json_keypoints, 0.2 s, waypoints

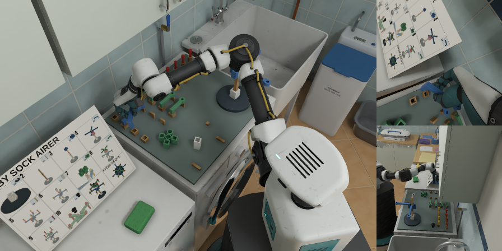R 477 -482 1018, -14 -6 -99, 98 -16 -13, 9, tips 15 36 124, 24 60 125, 7 60 125, -10 42 56, -22 41 51. Base. Camera 366 286 1901, -8 -61 -79, -99 14 0
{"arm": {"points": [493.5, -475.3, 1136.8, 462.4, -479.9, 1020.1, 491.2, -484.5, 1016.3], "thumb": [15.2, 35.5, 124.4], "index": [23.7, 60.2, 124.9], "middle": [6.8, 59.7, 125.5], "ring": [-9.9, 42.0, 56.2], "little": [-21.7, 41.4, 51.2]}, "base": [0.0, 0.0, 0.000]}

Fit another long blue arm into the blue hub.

{"arm": {"points": [476.3, -447.2, 1153.3, 445.9, -455.5, 1037.1, 465.6, -455.3, 1033.6], "thumb": [15.9, 48.8, 119.8], "index": [22.8, 55.1, 123.4], "middle": [6.2, 52.7, 122.5], "ring": [-10.4, 41.6, 56.8], "little": [-21.0, 40.5, 51.9]}, "base": [0.0, 0.0, 0.001]}
